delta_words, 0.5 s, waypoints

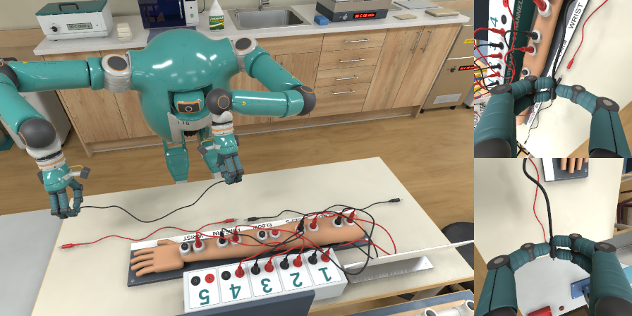R -453 624 484, 10 97 -24, 7 -24 -97, 4, tips 0 -12 130, 12 7 130, -12 10 132. L -29 609 575, 11 90 -41, -47 41 78, 4, tips 0 12 130, 12 -7 131, -12 -10 131. Base. Camera 780, -1 67 74, 100 1 0

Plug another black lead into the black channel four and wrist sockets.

R right 88 up 59 near 34 tipaway 1 cw 2 tipright 19 close 4t500511493i500492495m500488494 L right 7 up 43 near 26 tipnear 18 ccw 16 tipleft 14 close 4t500489492i500509495m500511494 B500500500
